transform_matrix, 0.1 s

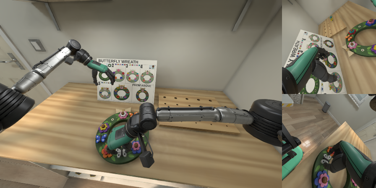R 292 95 64, 2 0 -100, -18 98 -1, 17, tips 15 24 124, 15 69 125, 6 44 74, -10 40 66, -22 39 60. L 620 251 177, 0 0 -100, -14 99 0, 78, tips 15 0 124, 21 -93 125, 4 -93 125, -12 -93 122, -27 -91 108. Base. Head 3 32. Camera 147 5 483, 78 4 -63, 5 -100 -1
right matrix: -0.984 -0.178 0.017 0.292 -0.178 0.984 -0.003 0.095 -0.016 -0.006 -1.000 0.064; gripper: 0.017; thumb: 0.015 0.024 0.124; index: 0.015 0.069 0.125; middle: 0.006 0.044 0.074; ring: -0.010 0.040 0.066; little: -0.022 0.039 0.060
left matrix: -0.990 -0.144 0.004 0.620 -0.144 0.990 0.000 0.251 -0.004 0.000 -1.000 0.177; gripper: 0.078; thumb: 0.015 0.000 0.124; index: 0.021 -0.093 0.125; middle: 0.004 -0.093 0.125; ring: -0.012 -0.093 0.122; little: -0.027 -0.091 0.108
base: 0.000 0.000 0.000
head: 0.050 0.550

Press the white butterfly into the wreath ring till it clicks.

right matrix: -0.982 -0.188 -0.001 0.294 -0.188 0.982 0.000 0.096 0.001 0.001 -1.000 0.064; gripper: 0.012; thumb: 0.015 0.027 0.125; index: 0.015 0.066 0.125; middle: 0.006 0.044 0.075
left matrix: -0.990 -0.143 0.005 0.620 -0.143 0.990 0.000 0.251 -0.005 0.000 -1.000 0.178; little: -0.027 -0.095 0.107
